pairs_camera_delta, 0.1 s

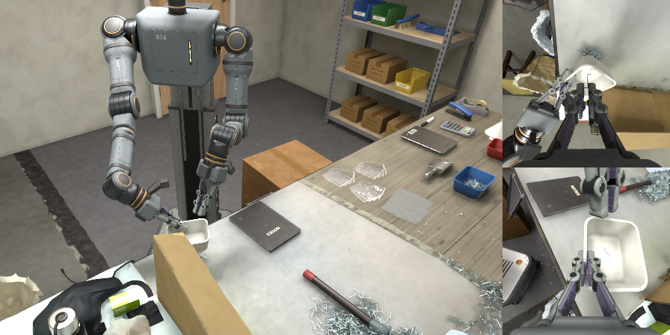R -214 180 1213, 73 56 39, 17 40 -90, 2. L -152 123 1178, -31 94 16, 79 35 -50, 7. Camera 930, 3 -83 -56

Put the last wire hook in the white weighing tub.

R: position x=+0 y=+0 z=+0 rotation rx=+0.0 ry=+0.0 rz=-0.1 grip=-2 | L: position x=-25 y=+26 z=-19 rotation rx=-4.2 ry=-3.8 rz=+1.8 grip=-6
